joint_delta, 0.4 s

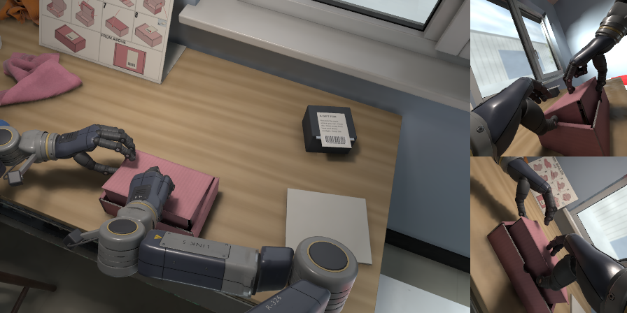R joints 19 68 -103 119 11 -87 69, 419 19 101, 35 -11 -93, 83 50 26, 59, tips 16 12 125, 24 90 125, 6 81 125, -10 42 58, -22 41 53. L joints 82 33 -85 88 119 -60 -71, 467 135 102, 20 -76 -61, -49 47 -74, 43, tips 15 -19 122, 21 -77 126, 4 -77 125, -12 -78 121, -27 -80 109. Torso joints 529. Base. Camera 122 -223 807, 55 16 -82, 38 -92 8

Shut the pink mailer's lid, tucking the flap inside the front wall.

R540518575488705533421499t499497499i500494500m501504500r500499508l501498507 L496501502495500500498508t497508502i499501500m500501500l500500500 B500500500
